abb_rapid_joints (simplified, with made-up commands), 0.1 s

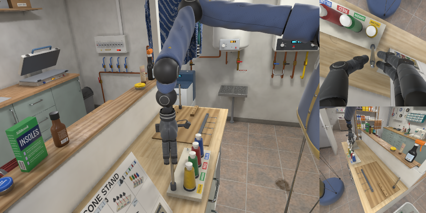R joints 102 10 -116 110 -64 4 78, 632 81 1054, 0 -1 -100, -33 94 -1, 21, tips 0 -22 176, 15 21 178, -15 21 178. Torso joints 891. Base. Camera 376 784 1600, 35 -85 -39, -94 -35 -7
MoveAbsJ [102.3,10.2,-115.8,109.5,-64.4,3.6,78.3], v10, fine, tool0;
g_MoveTo 20.8;
Set_thumb [0.0,-22.4,176.1];
Set_index [15.2,21.0,178.1];
Set_middle [-15.2,20.8,177.8];
Set_torso [890.7];
Set_base [0.0,0.0,0.0];

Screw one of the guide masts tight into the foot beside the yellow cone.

MoveAbsJ [104.3,9.0,-118.4,109.6,-61.4,4.7,53.7], v150, fine, tool0;
g_MoveTo 20.5;
Set_thumb [0.0,-22.5,176.1];
Set_index [15.2,21.4,178.2];
Set_middle [-15.2,20.9,177.7];
Set_torso [891.9];
